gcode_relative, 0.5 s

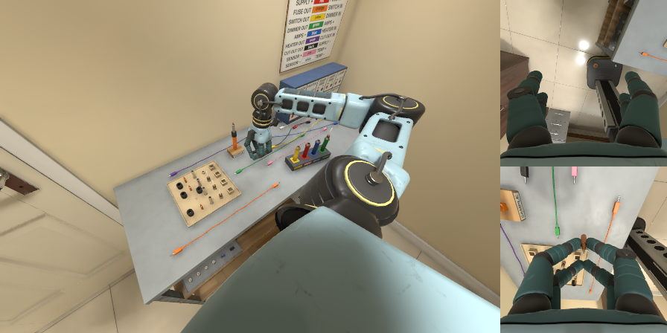R 359 -430 161, 2 11 -99, -99 14 0, 3, tips 19 -9 130, 19 10 130, -19 5 129, -19 -7 129. L 390 269 327, 0 0 -100, 0 -100 0, 112, tips 19 66 131, 19 -66 131, -19 -66 131, -19 66 131. Base. Head -52 50. Camera 100 -61 619, 40 -51 -76, -78 -62 0

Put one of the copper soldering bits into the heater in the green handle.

T1 G91 G1 X-53.7 Y-101.3 Z21.1 A0.0 B0.0 C0.0 S0.0
T2 G91 G1 X0.0 Y-0.4 Z0.1
